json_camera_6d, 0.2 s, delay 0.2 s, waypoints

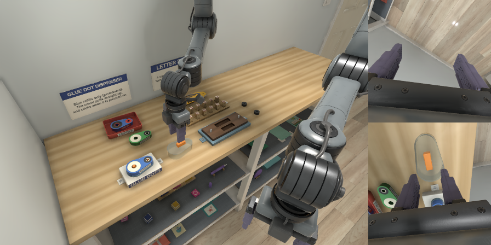R -26 43 767, 1 75 66, 57 54 -62, 40. L 187 240 456, 1 75 66, 86 33 -38, 94. Base. Camera 635, -1 -75 -66
{"right": {"position": [-0.026, 0.043, 0.767], "rotation": [0.824, -0.375, 0.424, 0.566, 0.539, -0.624], "gripper": 0.040}, "left": {"position": [0.187, 0.240, 0.456], "rotation": [0.503, -0.574, 0.647, 0.864, 0.327, -0.382], "gripper": 0.094}, "base": [0.000, 0.000, 0.000]}

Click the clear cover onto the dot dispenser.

{"right": {"position": [-0.012, 0.043, 0.779], "rotation": [0.826, -0.376, 0.420, 0.564, 0.538, -0.626], "gripper": 0.040}, "left": {"position": [0.187, 0.240, 0.455], "rotation": [0.503, -0.573, 0.647, 0.864, 0.326, -0.383], "gripper": 0.094}, "base": [0.000, 0.000, 0.000]}
